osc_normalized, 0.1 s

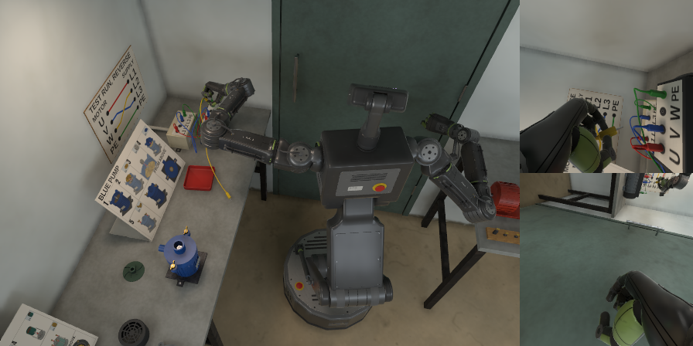R 360 -422 966, 82 -31 -48, 35 94 0, 8, tips 17 31 106, 18 64 108, 7 43 74, -10 41 66, -22 39 59. L 469 579 1062, -17 69 -71, -80 -51 -31, 1, tips 18 -36 106, 19 -59 108, 6 -45 63, -10 -44 56, -22 -42 50. Base. Camera -823 371 2220, 61 -1 -80, -5 -100 -3

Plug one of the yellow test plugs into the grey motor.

[0.000, 0.000, 0.000, 0.000, 0.000, 0.000, 0.83, 0.000, 0.000, 0.000, 0.000, 0.000, 0.000, 0.000, 0.000, 0.000, 0.000, 0.000, 0.000, 0.000, 0.000, 0.000, 0.048, -0.003, -0.008, 0.045, 0.094, 0.045, 1.00, 0.003, -0.012, -0.006, 0.003, 0.013, -0.009, 0.000, 0.000, 0.000, 0.000, 0.000, 0.000, 0.000, 0.000, 0.000, 0.000, 0.000, 0.000]
